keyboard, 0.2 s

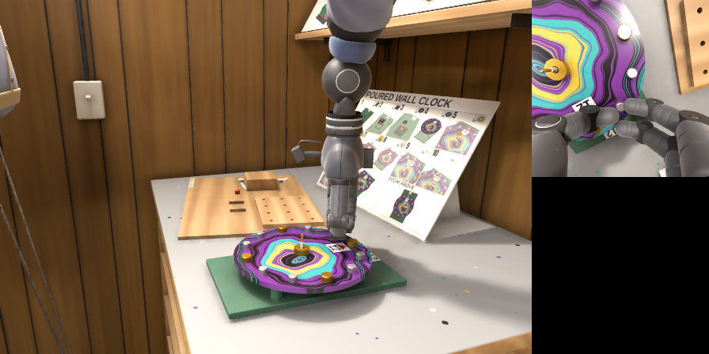R 129 289 676, 1 100 3, 23 -3 97, 0, tips 0 -14 159, 15 13 160, -15 5 157. Camera 337, 0 27 96, 100 0 0

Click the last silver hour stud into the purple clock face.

> a1 f3 s1 x1
